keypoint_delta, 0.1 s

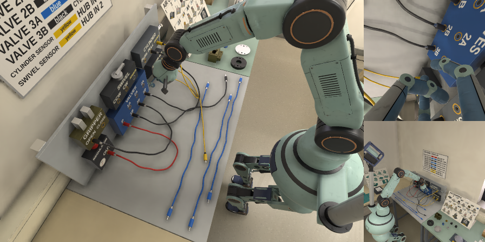R -94 644 568, -36 91 21, -79 -41 46, 31, tips 0 28 103, 18 10 147, -19 11 147. Base. Camera 787, 1 86 51, 100 -1 0

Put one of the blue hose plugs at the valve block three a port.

R514458489505498509519502516t500500500i500500500m500500500 B500500500
